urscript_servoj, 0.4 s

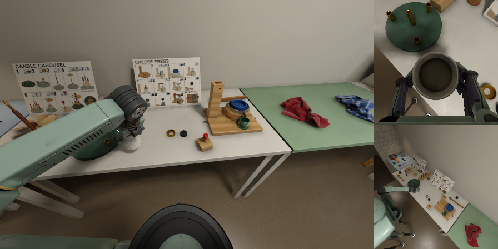R joints -91 104 71 134 97 93 -89, 614 199 104, 35 35 -87, 71 -71 0, 74. Torso joints 586. Base. Head -6 43. Camera 238 -8 501, 72 -7 -69, -10 -99 0
servoj([-1.5871, 1.8161, 1.2445, 2.3334, 1.6918, 1.6278, -1.5561])
rq_move(97)
set_torso([0.586])
set_base([0.000, 0.000, 0.0000])
set_head([-0.1007, 0.7573])

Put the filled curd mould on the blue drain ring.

servoj([-1.4393, 1.9605, 1.0720, 2.3520, 1.4621, 1.7299, -1.7612])
rq_move(117)
